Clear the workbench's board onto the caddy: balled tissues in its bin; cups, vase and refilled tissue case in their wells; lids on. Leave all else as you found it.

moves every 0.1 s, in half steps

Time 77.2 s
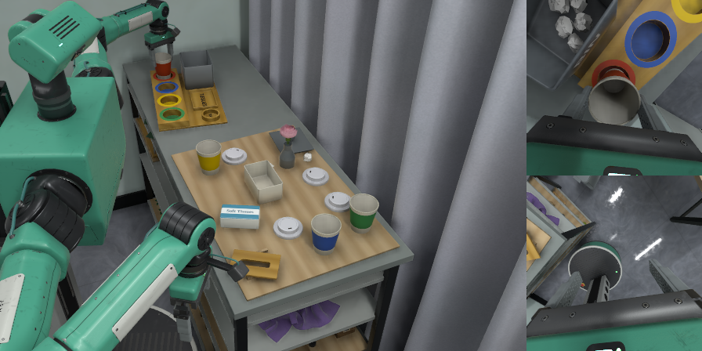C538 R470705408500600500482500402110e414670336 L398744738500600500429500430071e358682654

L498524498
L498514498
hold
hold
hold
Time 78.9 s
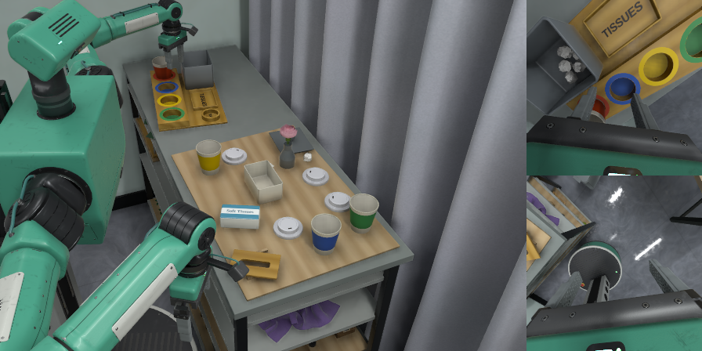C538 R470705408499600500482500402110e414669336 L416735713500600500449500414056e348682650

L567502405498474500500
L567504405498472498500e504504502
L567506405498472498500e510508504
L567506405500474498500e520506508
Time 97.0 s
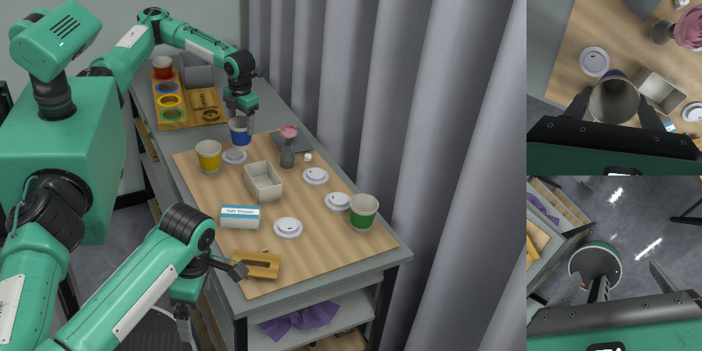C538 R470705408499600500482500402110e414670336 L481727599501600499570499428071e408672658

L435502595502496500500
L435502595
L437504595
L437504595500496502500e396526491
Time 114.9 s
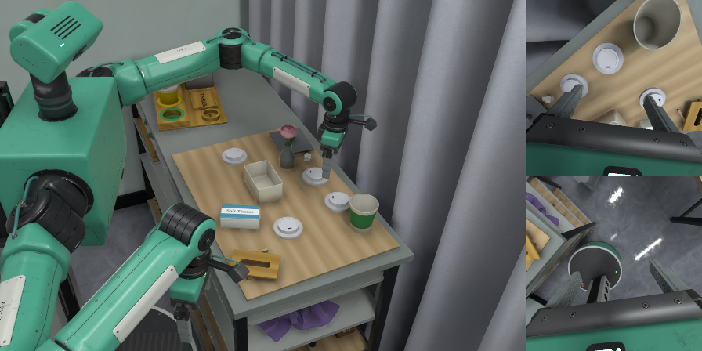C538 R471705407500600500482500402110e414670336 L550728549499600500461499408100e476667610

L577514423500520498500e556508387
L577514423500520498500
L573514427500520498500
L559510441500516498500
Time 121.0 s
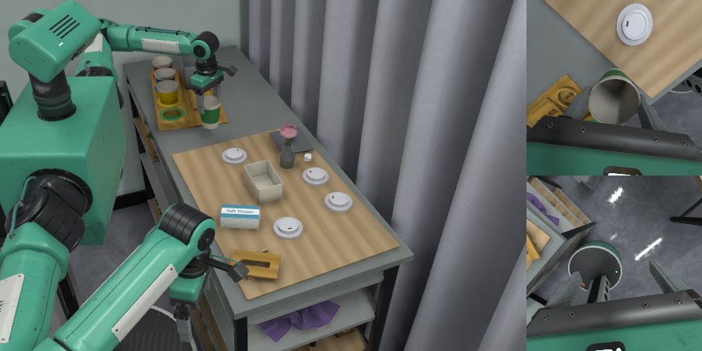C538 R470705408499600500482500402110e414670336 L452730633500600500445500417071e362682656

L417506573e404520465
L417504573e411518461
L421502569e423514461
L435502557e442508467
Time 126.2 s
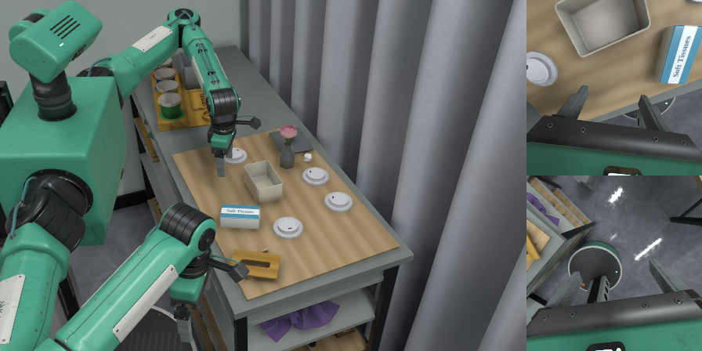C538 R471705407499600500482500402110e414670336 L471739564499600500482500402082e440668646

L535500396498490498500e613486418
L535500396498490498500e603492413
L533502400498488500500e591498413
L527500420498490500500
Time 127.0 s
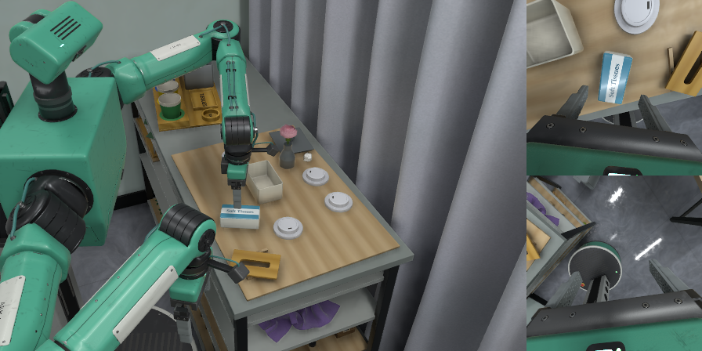C538 R471705407499600500482500402110e414670336 L483740532500600501494501400082e469666621

L498500504498500500500
L498500502
L498502502
L498520502
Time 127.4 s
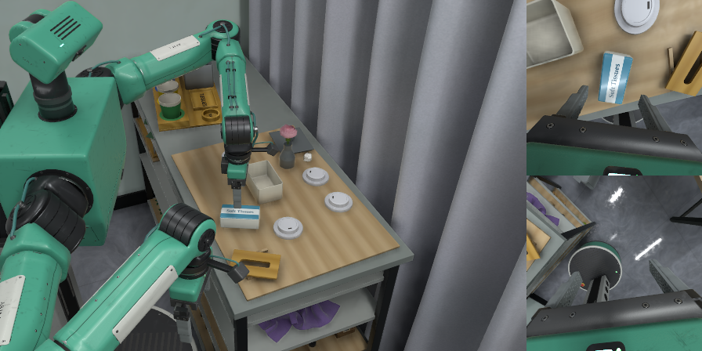C538 R470705407499600500482500402110e414670336 L483740532500600500494500400082e468666622

L500542504
L500560504
L500566502
L498556502e506526496
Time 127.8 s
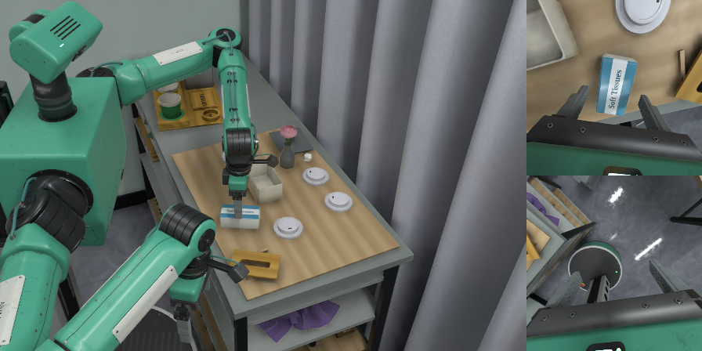C538 R470705407499600500482500402110e414670336 L484750532500600500494500400082e469673621

L498538502
L498518502
hold
L498498502
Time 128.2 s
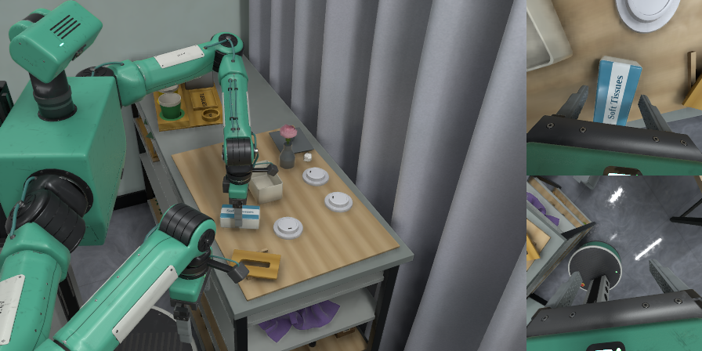C538 R470705407499600500482500402110e414670336 L484757532500600500494500400082e470675620

L498498502500500500472
hold
hold
hold
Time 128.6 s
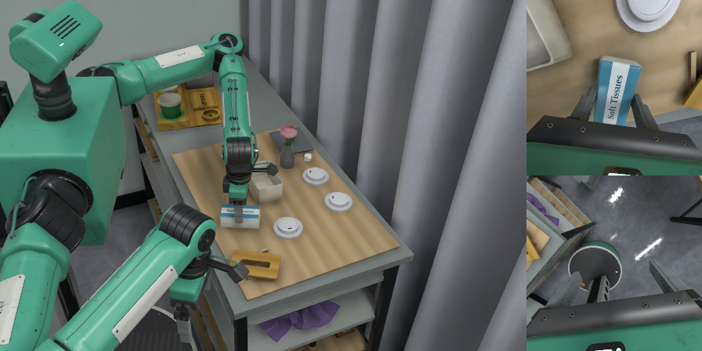C538 R470705407499600500482500402110e414670336 L484757532500600500494500400057e470675620

L498496502
L498480502
L498462504498504500500
L498456508498512500500
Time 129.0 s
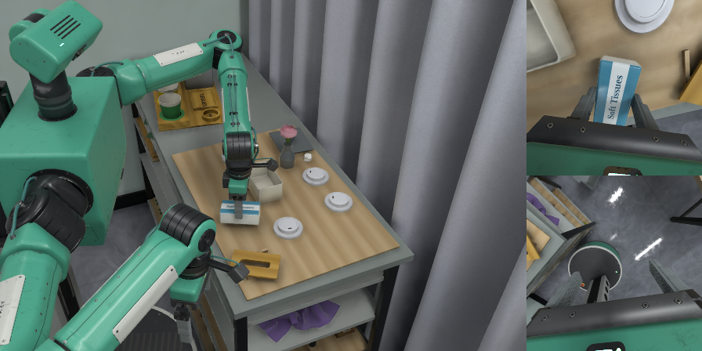C538 R471705407499600500482500402110e414670336 L484752533500600499492499400057e469673621

L498460514500520500500
L498468518500528500500
L498476520500534500500
L498480522500536500500
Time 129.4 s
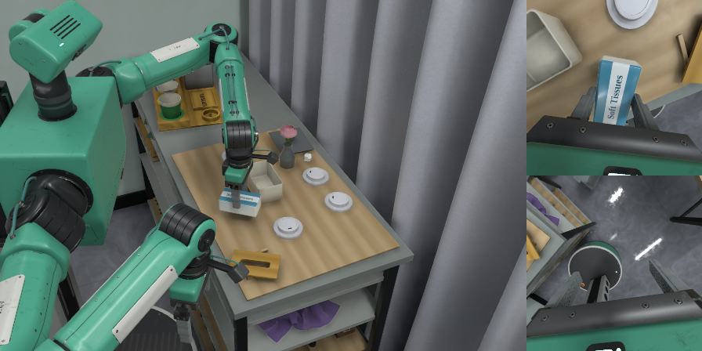C538 R470705407499600500482500402110e414670336 L484746536499600499471499404057e466670625

L498480524500536500500e484484516
L498480524500538500500
L496480524500538500500
L498480524500536500500
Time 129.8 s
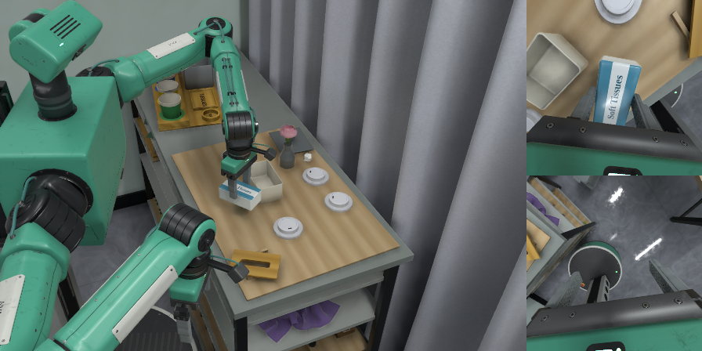C538 R470705407499600500482500402110e414670336 L483742540499600499448499414057e462667629

L498480522502536498500
L498480522502536498500
L498480522500538500500
L498480524500538502500
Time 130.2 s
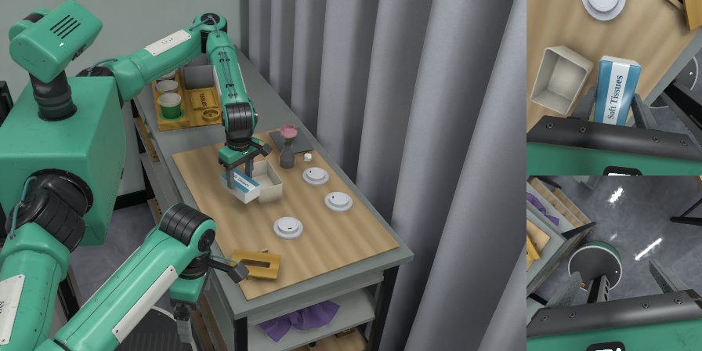C538 R470705407499600500482500402110e414670336 L483738546500600500425500434057e458665633

L498480524500536500500e480490518
L498482522500536500500e482488514
L498482522500534500500e482490514
L498484518500528500500
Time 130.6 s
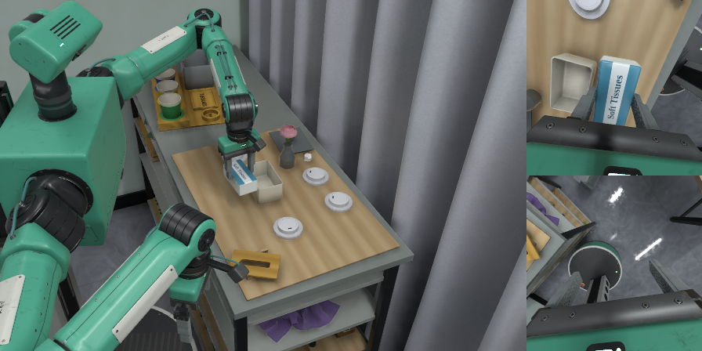C538 R471705407499600500482500402110e414670336 L483734550499600500411499455057e454663636

L498488512500520500500
L496494506500512500500
hold
L498498502
hold
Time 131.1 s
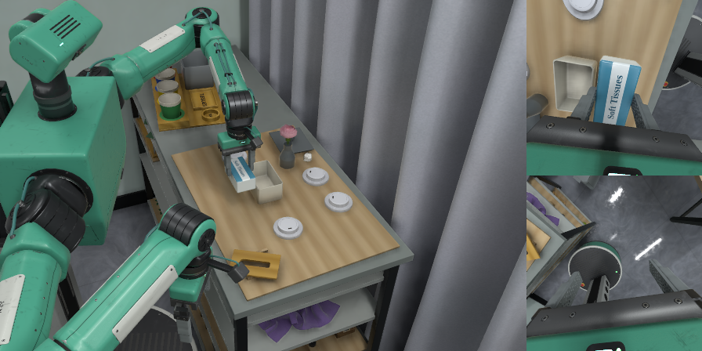C538 R470705407499600500482500402110e414669336 L483733551499600500407499462057e452663637

L500498504
L510500514
L526502528
L543506549
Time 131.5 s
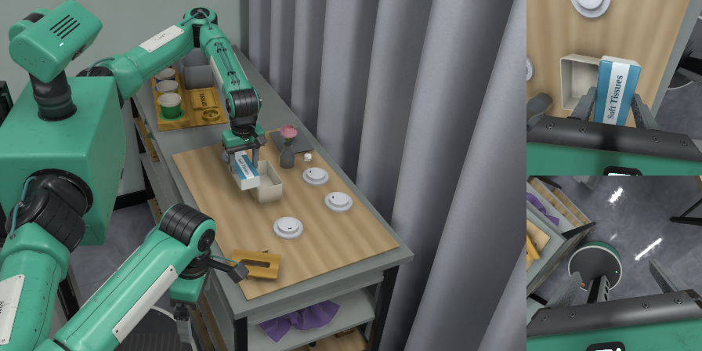C538 R470705407499600500482500402110e414669336 L487734555499600500407499462057e451664639

L557506563500502500500
L557508563
L549510555
L532520536e494504504
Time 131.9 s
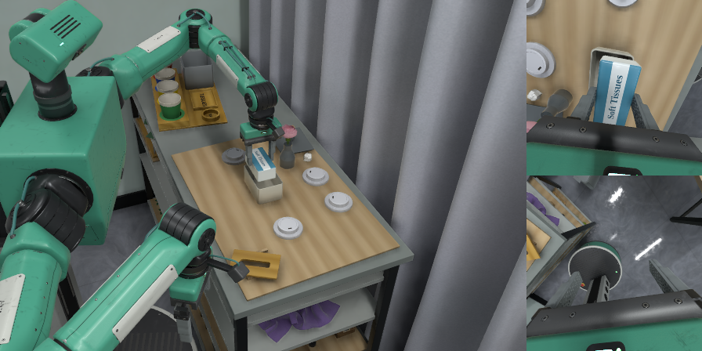C538 R471705408499600500482500402110e414670336 L498736567499600499407499463057e446666642

L516528518
L504532506
L500530502
L498530500
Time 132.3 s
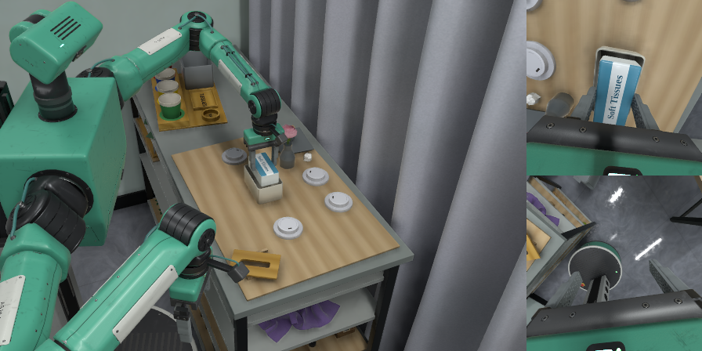C538 R470705407500600500482500402110e414670336 L500742569499600500407499463057e446668642

L496530500500500498500
L498528500
L498524502
L498514500
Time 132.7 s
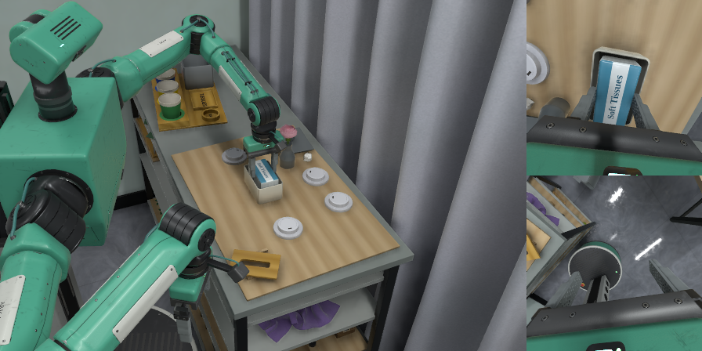C538 R470705407499600500482500402110e414670336 L500749569500600500407500463057e447671642

hold
hold
L498498500500500500514
L498494500
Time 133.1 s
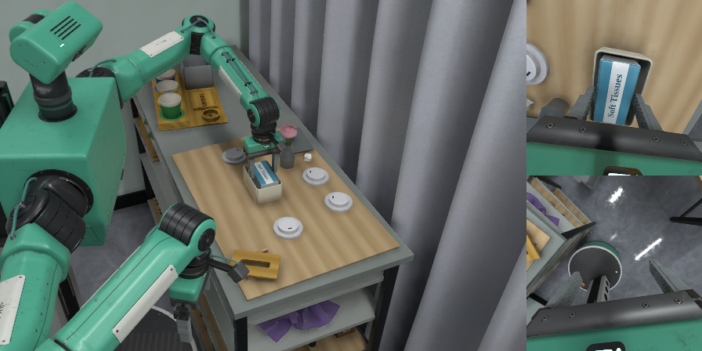C538 R470705407499600500482500402110e414670336 L500749569500600500407500463071e447671642

L498484500
L498470502500500500534
L498450502
L500440502e496470500
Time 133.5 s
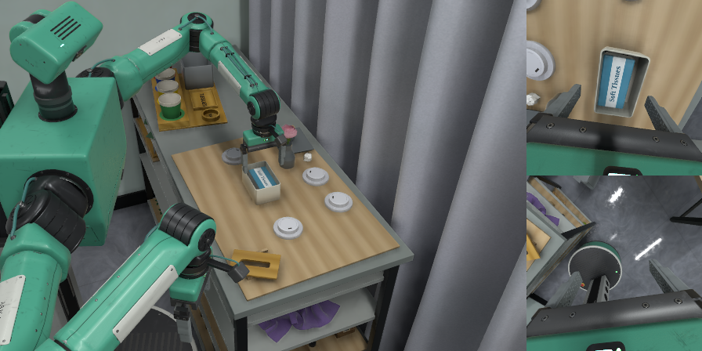C538 R470705407499600500482500402110e414670336 L500741569500600500407500463105e446669642

L500446502e498472498
L498460500e498484500
L498480500
hold
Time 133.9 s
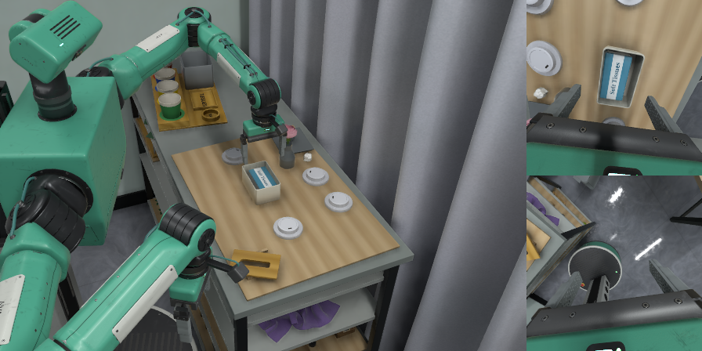C538 R470705407499600500482500402110e414670336 L500735569500600500407500463105e445665643

hold
hold
L496514500
L494532498
L492556496
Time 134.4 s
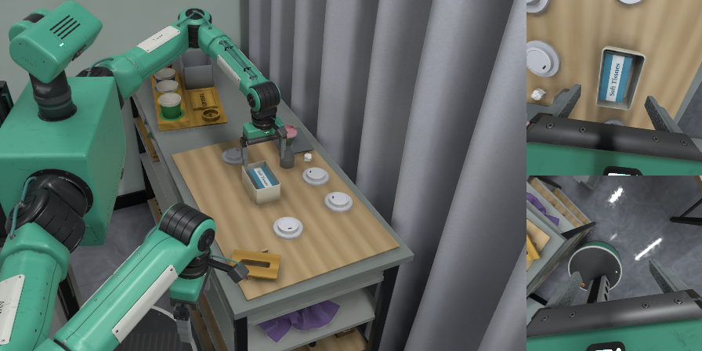C538 R470705407500600500482500402110e414670336 L499738568500600500407500463105e446666642

L492572496
L492570496
L492556498e510518494
L494540498
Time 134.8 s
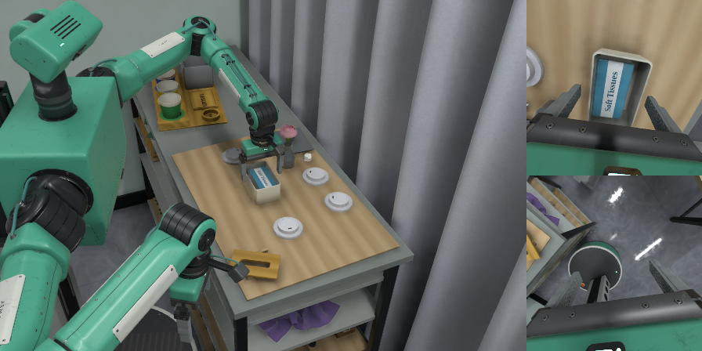C538 R471705407499600500482500402110e414670336 L498751567499600500407499463105e448672641

L496528498
L496514498
hold
hold
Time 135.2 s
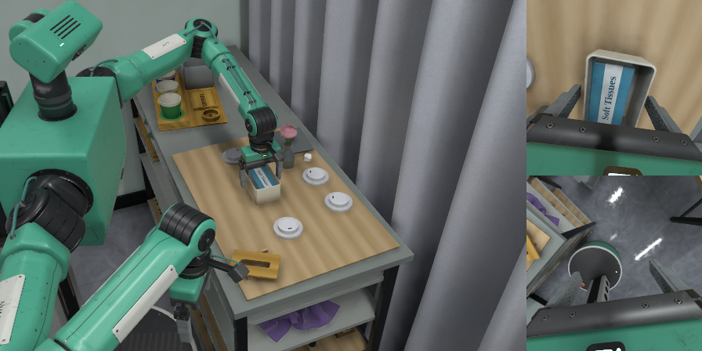C538 R471705407499600500482500402110e414670336 L498756567500600500407500463105e449673641

L498498502500500500474
hold
hold
hold
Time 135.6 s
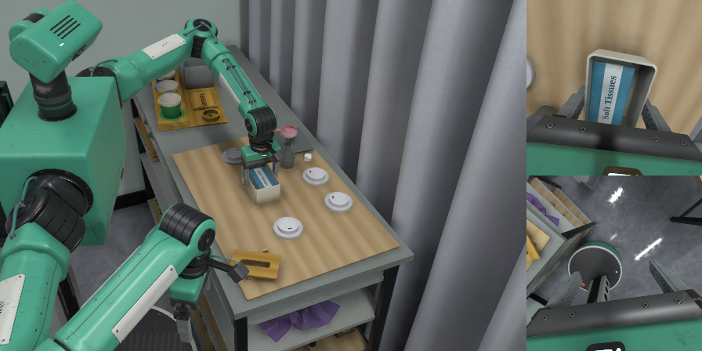C538 R470705407499600500482500402110e414670336 L498756567500600500407500463082e449673641

L498494500
L498478502500500500496
L494460508
L480454528500502500500
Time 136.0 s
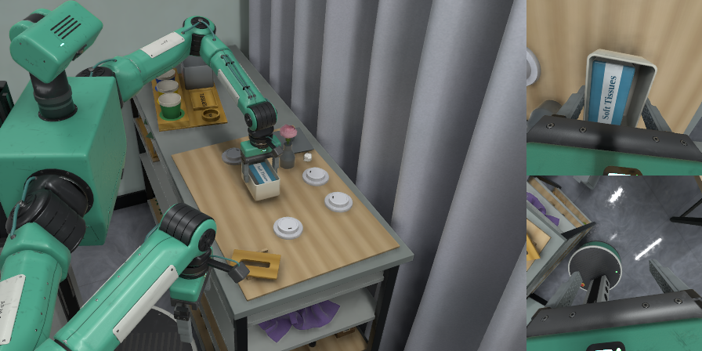C538 R471705407499600500482500402110e414670336 L497751568500600500407500463082e447672642

L465458550
L449466573500502500500
L441472587500502500500
L437474593500502500500
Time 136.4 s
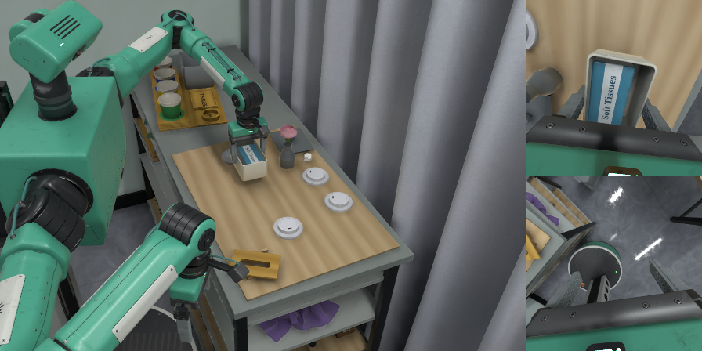C538 R470705408499600500482500402110e414670336 L486744584500600500406500465082e430671652

L437474591500504500500
L439476591
L439476591500502500500
L437476591500504500500
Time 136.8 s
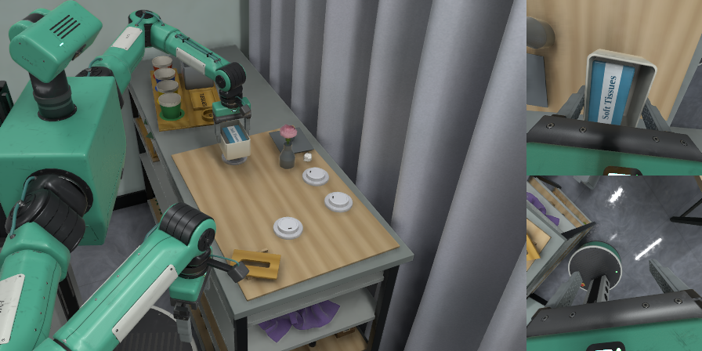C538 R470705408499600500482500402110e414670336 L473739603500600499406500467082e403674659

L437476591
L437476591502502502500
L437474591502502502500e390528491
L439474591502504500500e398534485
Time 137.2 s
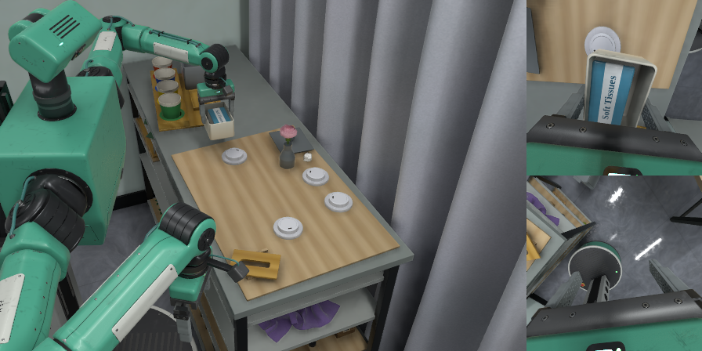C538 R470705408499600500482500402110e414670336 L460734623500600499405500469082e377679659

L439476591
L437476593500502502500
L437476591500502502500
L439476591502504500500e430526473
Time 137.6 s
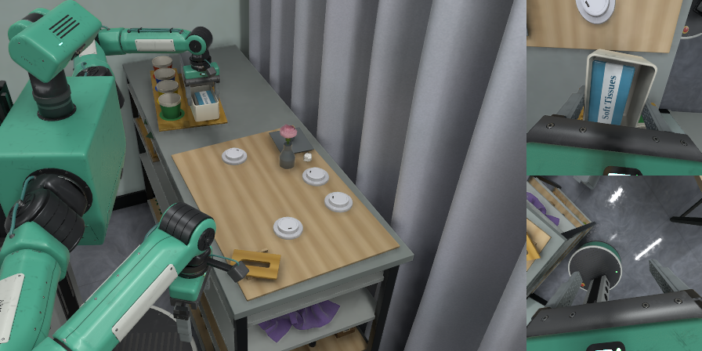C538 R470705408499600500482500402110e414669336 L447730642500600499404499471082e357685654

L439478593e438524473
L437486593502502500500e442518473
L435494593500502502500e450496477
L437496593500504500500e456484479
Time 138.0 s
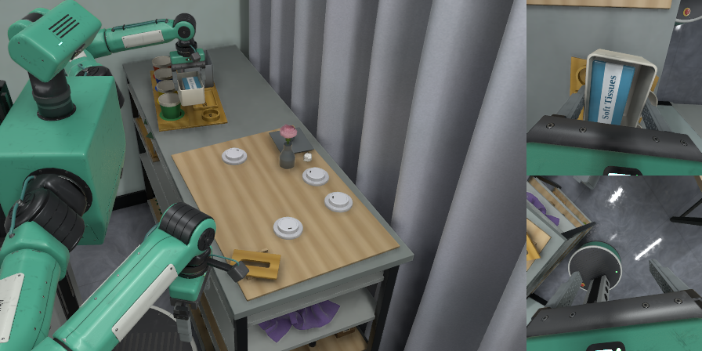C538 R470705408499600500482500402110e414669336 L435727659500600499404500473082e345688648

L437496593502504500500
L437496591
L439496587502502500500
L451498571e488504492
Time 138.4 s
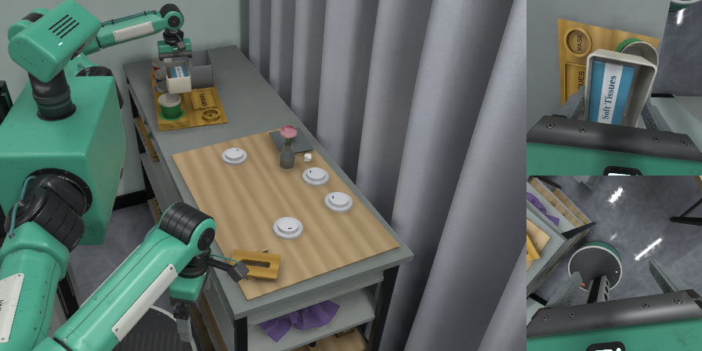C538 R470705408500600500482500402110e414669336 L422727679500600499403500475082e337686644

L465498552502502500500
L482498526
hold
hold
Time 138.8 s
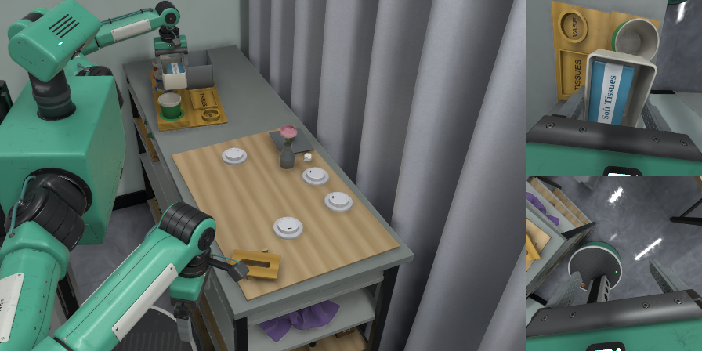C538 R470705408499600500482500402110e414669336 L417727686500600500403500476082e336686643

hold
hold
L498498500
L506500504498500500500
L522502512498500502500
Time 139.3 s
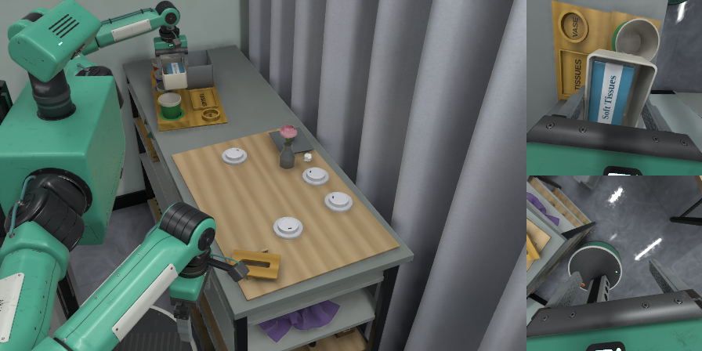C538 R470705408500600500482500402110e414669336 L418727686500600499403500476082e337686644

L542506527496500506500
L561510539494500508500
L565520541494500506500
L558530535496500506500
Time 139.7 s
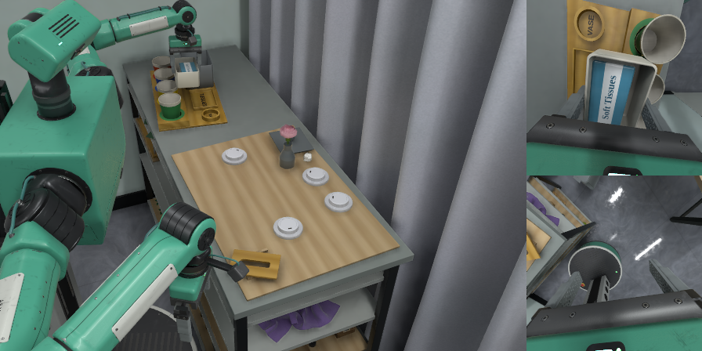C538 R471705408499600500482500402110e414669336 L430730693495600495403494476082e351682651

L546546531496500504500e566494525
L542564527496500504500e564496521
L534572522e556496517
L524564516498500502500
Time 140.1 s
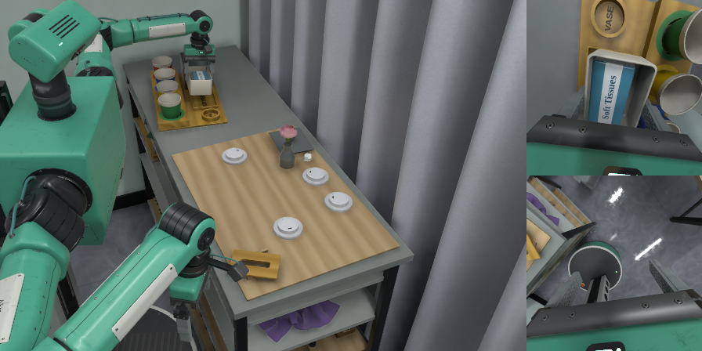C538 R470705408500600500482500402110e414669336 L438741699492599491403490477082e364681656

L512546508
L502530500
L500516500
L502506504
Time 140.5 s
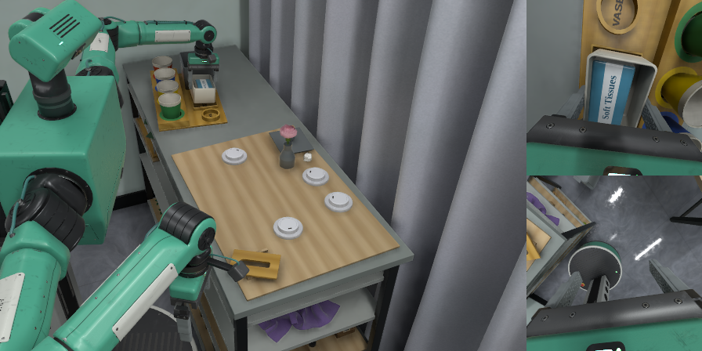C538 R470705408500600500482500402110e414669336 L441752701492599491403490476082e368680657

L504504506504500498500
L500504502508500494500
L494508496510500490500
L492510494512500488500
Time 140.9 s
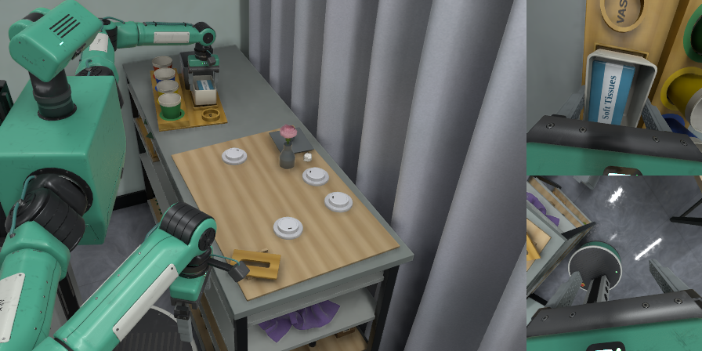C538 R471705408499600500482500402110e414669336 L441753702495600495403494476082e366680657

L492512494510500490500
L496514496
L498510498
hold
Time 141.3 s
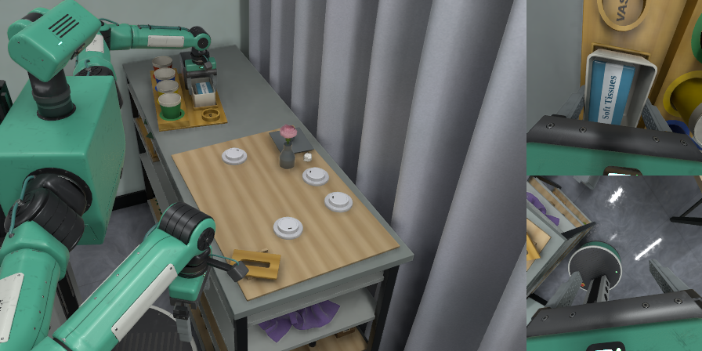C538 R470705408500600500482500402110e414669336 L441756701500600500403500476082e362681656

hold
L498504498
hold
L498504498500500500514
L498502498
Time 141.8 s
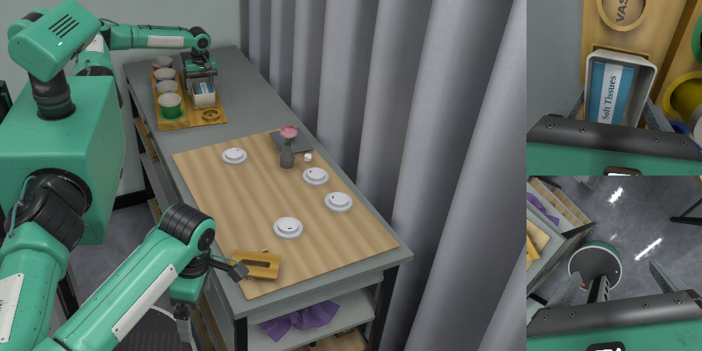C538 R470705408499600500482500402110e414669336 L441756701500600500403500476096e362681656

L498488498
L498464498
L502446494500498500500e494508498
L506438486502494498500e488508496
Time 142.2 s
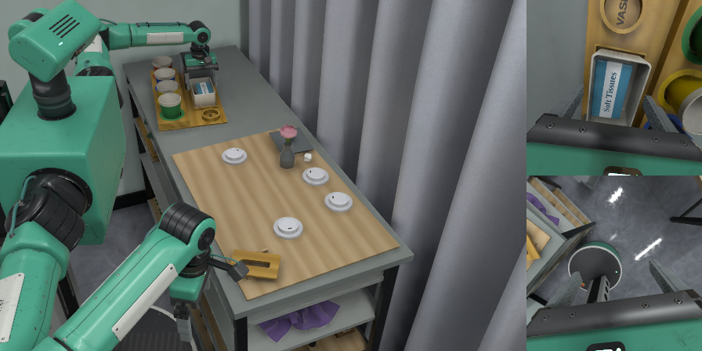C538 R470705408499600500482500402110e414669336 L441750701500600500403500476096e361681655

L516446472504486494500
L529466454504478490500
L539482441504472486500
L543490433506468484500
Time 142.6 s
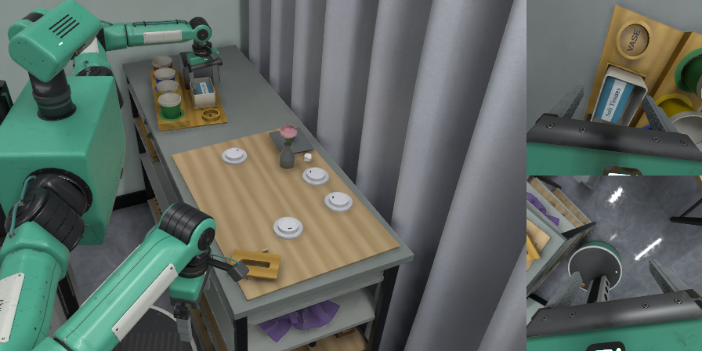C538 R470705408499600500482500402110e414669336 L448743690508600505409509459096e358682654

L543492429504466484466
L545492429504464482500e496508498
L547492429502466482500e502508500
L545494431502466482500e506506502
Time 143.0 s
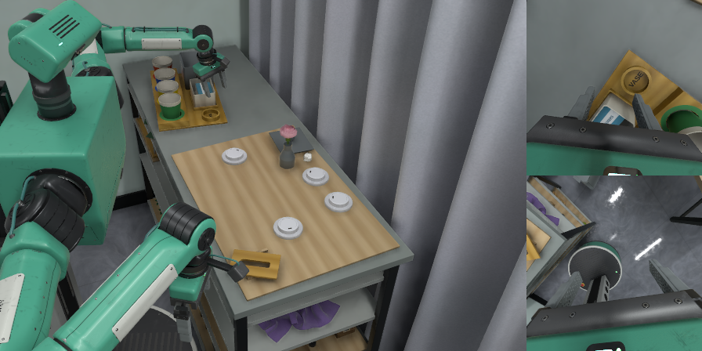C538 R470705408499600500482500402110e414669336 L458741676518598511424521438062e357683654

L545494431500466480500e508504502
L545494429500466480500e512500504
L545492429500468478500e518500504
L543496431498468480500
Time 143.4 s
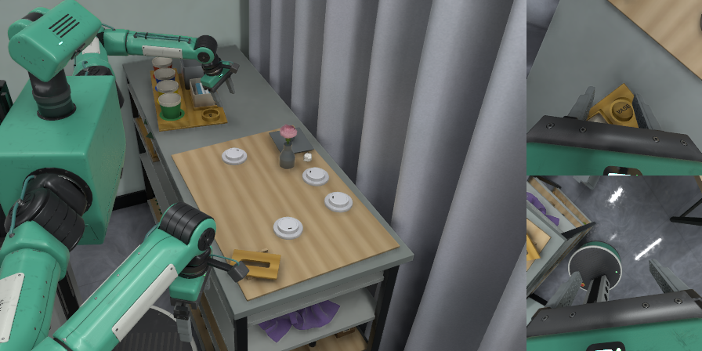C538 R470705408499600500482500402110e414669336 L468740661528594518445531422062e359684654

L545494431496468478500
L545496429496468478500
L545492429496468478500
L543492429494468478500e544494513
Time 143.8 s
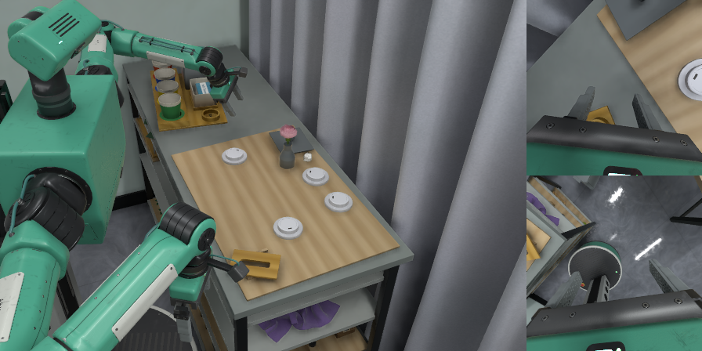C538 R470705408499600500482500402110e414669336 L478739646538590524471536411062e366682657

L543494431494468476500e554496511
L543494431492470476500
L545492431492470476500
L545492431492472476500
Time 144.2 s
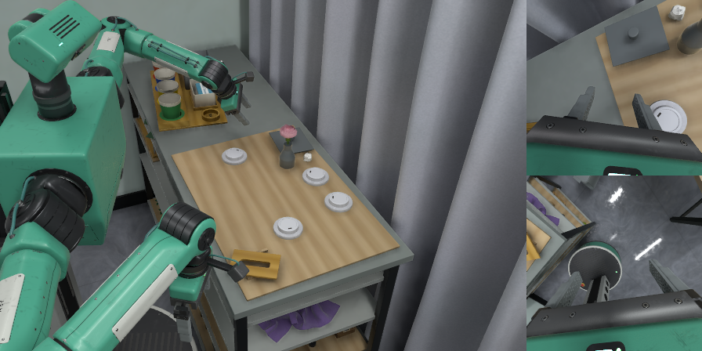C538 R470705408500600500482500402110e414670336 L487738632547583529497534406062e379680659

L543494429490472474500
L543494429490472474500
L543492429490472474500
L545492431488474474500
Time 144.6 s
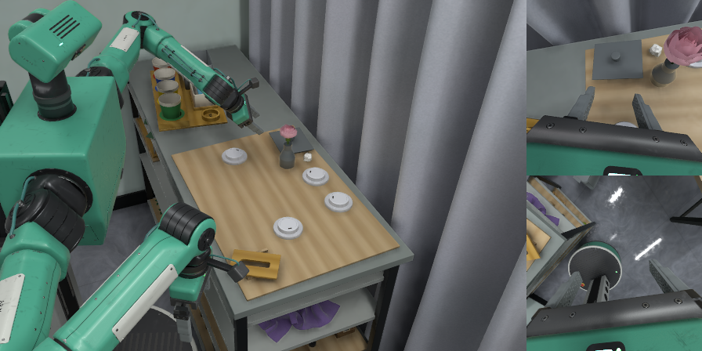C538 R470705408499600500482500402110e414670336 L497737617555576535523526406062e398675659

L543492431486474474500e602480483
L543492431486474472500
L543490431488476472500
L543494431486478472500
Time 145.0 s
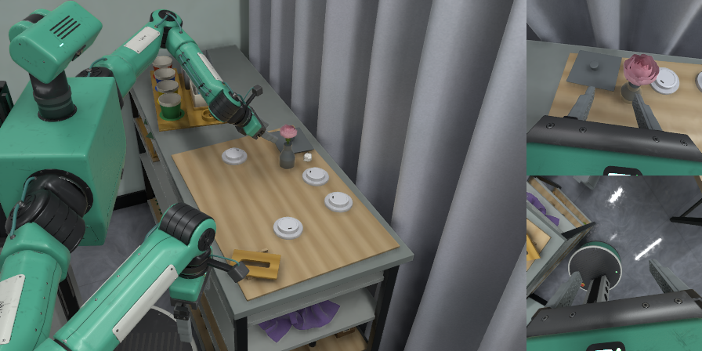C538 R471705408500600500482500402110e414670336 L507736602563567539543512410062e419672655

L537494438486480476500
L527494452490484480500
L516494470494490488500
hold
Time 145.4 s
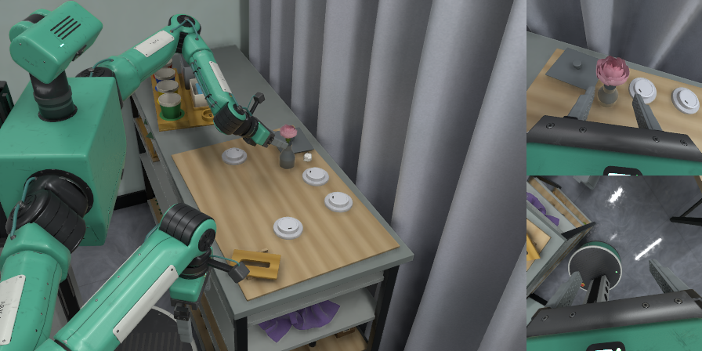C538 R471705407499600500482500402110e414670336 L513735593567562542553500415062e434674649

hold
hold
L488502504500500498500
L484508510e488496508
